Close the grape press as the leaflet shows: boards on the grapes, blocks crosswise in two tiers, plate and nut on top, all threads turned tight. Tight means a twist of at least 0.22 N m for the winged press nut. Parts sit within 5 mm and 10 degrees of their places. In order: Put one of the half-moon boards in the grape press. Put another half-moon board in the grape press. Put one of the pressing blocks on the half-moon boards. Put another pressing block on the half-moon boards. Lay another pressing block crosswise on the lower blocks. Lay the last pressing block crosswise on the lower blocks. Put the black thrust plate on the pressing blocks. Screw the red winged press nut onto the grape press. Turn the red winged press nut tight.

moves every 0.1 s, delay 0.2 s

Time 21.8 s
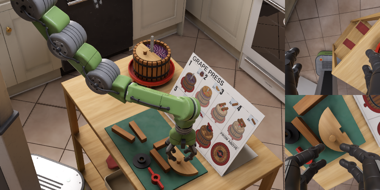C546 R538810474500600500600500496028t518478646i518522646m482522647r482479646e468740505 L435765666500600500592500461126t518574647i518426647m482426647r482574647e379720616

hold
R498505500
R499512500
R499519501
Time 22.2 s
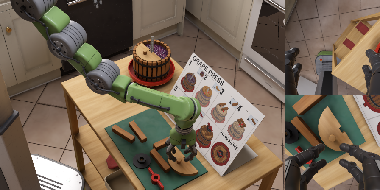C546 R538810474500600500600500496028t518478646i518522646m482522647r482479646e468740505 L435765666500600500592500461126t518574647i518426647m482426647r482574647e379720616

R499524501
R499525500
R499521500
R498515500
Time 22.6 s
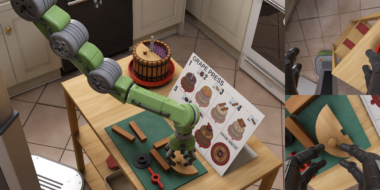C546 R538818474499600500600501496028t518478646i518522646m482522647r482479646e469738505 L435765666500600500592500461126t518574647i518426647m482426647r482574647e379720616

R498509500
R499503499
hold
hold
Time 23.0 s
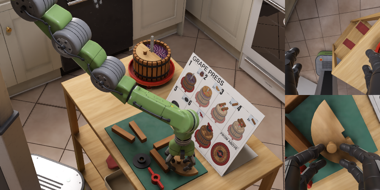C546 R539826474500600500600500496028t518478646i518522646m482522647r482479646e472735503 L435765666500600500592500461126t518574647i518426647m482426647r482574647e379720616

Rt500503500i500498500m500497500r500502500
Rt500505500i500496500m500495500r500504500
R498499500
Rt500505500i500496500m500495500r500504500
Rt500505500i500496500m500495500r500504500
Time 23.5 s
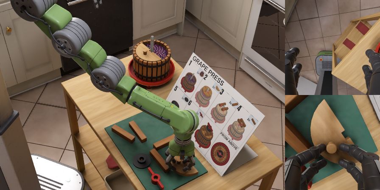C546 R539826474500600500600500496022t518481646i518520646m482519647r482481646e473735503 L435765666500600500592500461126t518574647i518426647m482426647r482574647e379720616

Rt500505500i500496500m500495500r500504500
Rt500499500i500496500m500495500r500504500
Rt500498500i500499500m500495500r500504500
Ri500501500m500495500r500504501
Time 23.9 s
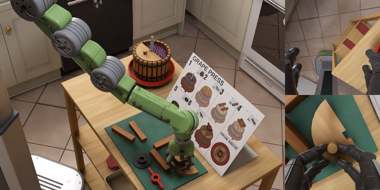C546 R538826474500600500600500496014t518486647i518516646m482513647r482486646e472735503 L435765666500600500592500461126t518574647i518426647m482426647r482574647e379720616

Rm500495500r500504500
Rm500495500r500505500
Rm500495500r500505500
Rr500505500
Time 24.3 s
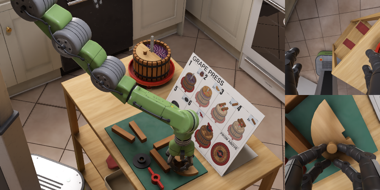C546 R539826474500600500600500496017t518484647i518516646m482509647r482489647e473735503 L436765666500600500592500461126t518574647i518426647m482426647r482574647e379720616

Rt500504499i500495499m500495498r500504498
Rt500510496i500486495m500487493r500513493
Rt500516494i500478491m500478488r500520489
R498497500t500516493i500478490m500477487r500522488
R498491500t500513495i500482492m500481490r500518491
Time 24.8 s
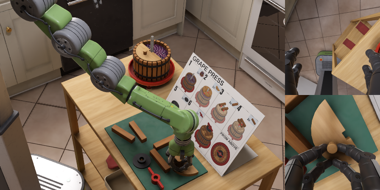C546 R539826474500600500600500496013t518486646i518514646m482505646r482493646e473735503 L435765666500600500592500461126t518574647i518426647m482426647r482574647e379720616

R499482500500499500500t500507497i500489495m500488494r500512494
R498469505500495500500t500505498i500491497m500491496r500509496
R498456512500491500500t500507497i500490496m500489495r500511495
R496452525500486500500t500508497i500487495m500487494r500513494
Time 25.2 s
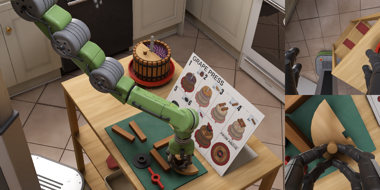C546 R538823474500600500600500497011t518487646i518514646m482504646r482493646e471737504 L436765666500600500592500461126t518574647i518426647m482426647r482574647e379720616

R495453537500481500500t500510496i500485494m500484492r500516493
R493460547500475501500t500512495i500482492m500482490r500518491
R493465554501470501500t500513494i500481491m500480489r500520489
R493471557501465501500t500514494i500478490m500478488r500522488
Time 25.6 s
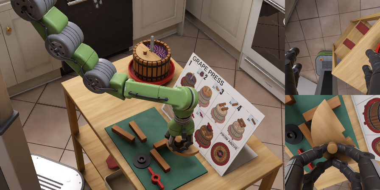C546 R537804484501600499599499517011t518487646i518514646m482504646r482493646e464744511 L435765666500600500592500461126t518574647i518426647m482426647r482574647e379720616

R494474558500462501500
R494476559500460501500
R495477560501460501500i500479490
R496479561501460502500
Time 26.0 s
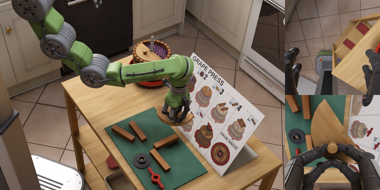C546 R535791508501600499579500562010t518487646i518513646m482504646r482494646e460746521 L435765666500600500592500461126t518574647i518426647m482426647r482574647e379720616

R498480562500460501500
R499482562500460501500
R501483562501460501500
R502484562501460500500
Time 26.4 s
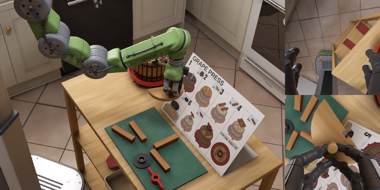C546 R534783531501600499537501593010t518487646i518513646m482504646r482494646e460744531 L435765666500600500592500461126t518574647i518426647m482426647r482574647e379720616

R502485562501460500500
R502488562501460500500
R503490562501461500500
R504494563501461500500
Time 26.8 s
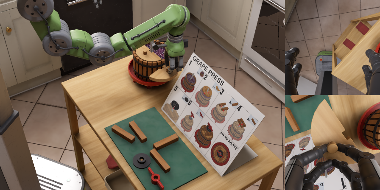C546 R535776562500600499471501596010t518487646i518513646m482504646r482494646e464737542 L436765666500600500592500461126t518574647i518426647m482426647r482574647e379720616

R503496563501461500500
R501501562501461499500
R499505562501463499500
R493511560501467499500
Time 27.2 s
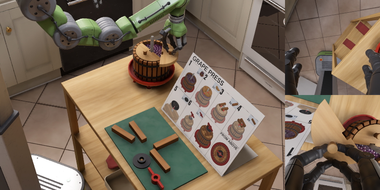C546 R537774590499600499422500563010t518487646i518513646m482504646r482494646e470729556 L436765666500600500592500461126t518574647i518426647m482426647r482574647e379720616

R487516556501471499500
R480521545501477499500
R475522533502483499500
R477518519502488499500
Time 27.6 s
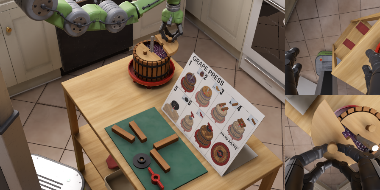C546 R535779616499600499401500517010t518487646i518513646m482504646r482494646e473720570 L436765666500600500592500461126t518574647i518426647m482426647r482574647e379720616

R484511508501493499500
R492504501
R496501499
hold
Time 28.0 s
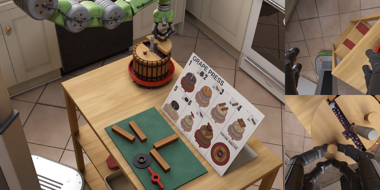C546 R527787626500600500400500497010t518487646i518513646m482504646r482494646e468722575 L435765666500600500592500461126t518574647i518426647m482426647r482574647e379720616

hold
hold
hold
hold
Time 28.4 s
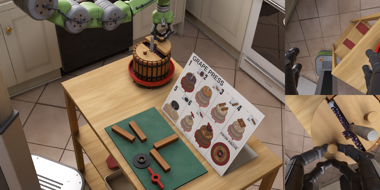C546 R526788626500600500400500497010t518487646i518513646m482504646r482494646e468723575 L436765666500600500592500461126t518574647i518426647m482426647r482574647e379720616

R497497498
hold
hold
hold
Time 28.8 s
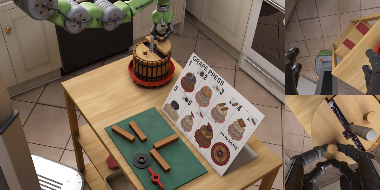C546 R526788626500600500400500497010t518487646i518513646m482504646r482494646e468723575 L436765666500600500592500461126t518574647i518426647m482426647r482574647e379720616

R496499497
R493500495
R491503494501500500500
R491505494
R494506495
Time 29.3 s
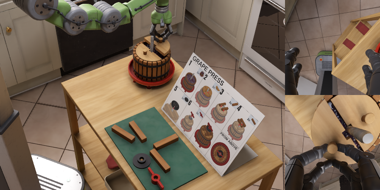C546 R525788625500600500400500497010t518487646i518513646m482504646r482494646e466725574 L436765666500600500592500461126t518574647i518426647m482426647r482574647e379720616

R497508497
R498509499
R498508499
R498505499
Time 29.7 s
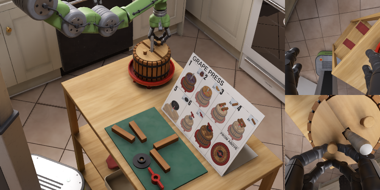C546 R523791624500600501400500497010t518487646i518513646m482504646r482494646e465728572 L435765666500600500592500461126t518574647i518426647m482426647r482574647e379720616

R498503499
R498500499
hold
hold
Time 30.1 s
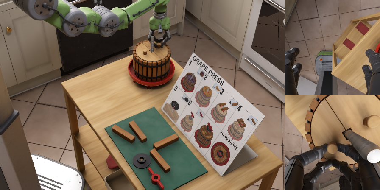C546 R523795624500600501400500497010t518487646i518513646m482504646r482494646e465729572 L436765666500600500592500461126t518574647i518426647m482426647r482574647e379720616

hold
Rt500507497i500489496m500489495r500511495
Rt500499500i500499500m500499500r500501500
Ri500501500m500501500r500499500
R499499499t500499500i500502500m500502500r500499500
R499499499t500499500i500502500m500502500r500498500
Rt500497500i500502500m500503500
Rt500490500i500509500m500513500r500488500
R498498499t500489500i500513500m500521500r500483500
R498492499t500490500i500514500m500516500r500482499
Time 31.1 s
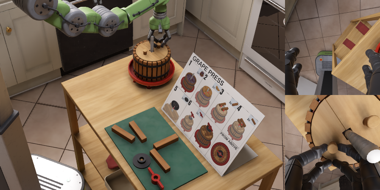C546 R523795624500600501400500497016t518484646i518516646m482507646r482491646e465729572 L436765666500600500592500461126t518574647i518426647m482426647r482574647e379720616

R499482499500499500500t500496500i500507500m500508500r500492500
R503468499500498500500t500501500i500499500r500498500
R506457496500497500500t500503500i500495500
R508458488500496500500r500502500
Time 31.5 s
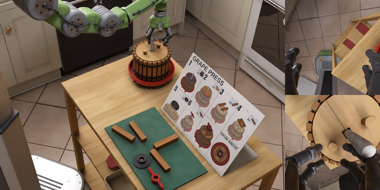C546 R523791624500600501400500496041t518473646i518529646m482524646r482474646e465728572 L436765666500600500592500461126t518574647i518426647m482426647r482574647e379720616

R509466477499496500500
R508478461499495501500
R506488448500494501500
R502499439500493501500
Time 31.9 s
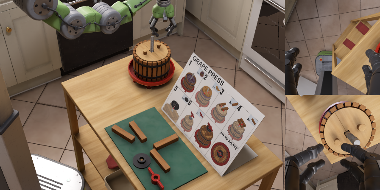C546 R527775619501600501400501491033t518476646i518525646m482524646r482476646e467724570 L435765666500600500592500461126t518574647i518426647m482426647r482574647e379720616

R499507435499493500500
R496513434498493500500
R495516435499493501500
R494518437499493501500
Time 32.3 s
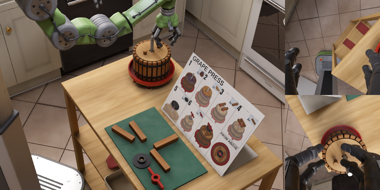C546 R529774595501600502402501481033t518476646i518524646m482524646r482476646e464731556 L436765666500600500592500461126t518574647i518426647m482426647r482574647e379720616

R494519437499493500500
R493520437499493500500
R492521437499493500500
R492521437499493500500
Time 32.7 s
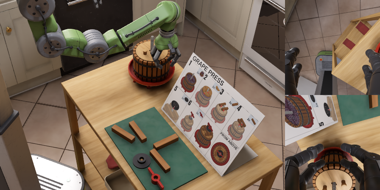C546 R527781568501600502404501471033t518476646i518524646m482524646r482476646e456738542 L435765666500600500592500461126t518574647i518426647m482426647r482574647e379720616

R492522437499494500500
R492522439499494500500
R492522439499493500500
R493522439498493500500
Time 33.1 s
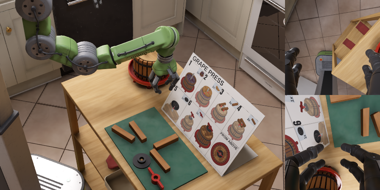C546 R524791541500600501408501462033t518476646i518524646m482524646r482476646e449743532 L435765666500600500592500461126t518574647i518426647m482426647r482574647e379720616

R493521438498494500500
R493521438499494500500
R493521439499495499500
R493520444499496499500
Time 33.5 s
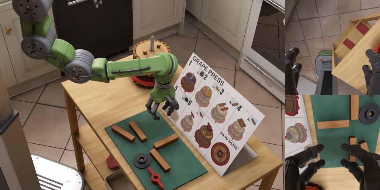C546 R522799518500600501411500454033t518476646i518524646m482524646r482476646e445746524 L435765666500600500592500461126t518574647i518426647m482426647r482574647e379720616

R494517451499497500500
R496511464499498500500
R497506478
R498502490499499499500
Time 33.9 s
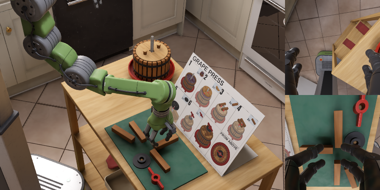C546 R519809490500600501415500447033t518476646i518524646m482524646r482476646e447747517 L435765666500600500592500461126t518574647i518426647m482426647r482574647e379720616

hold
R499499500
hold
hold
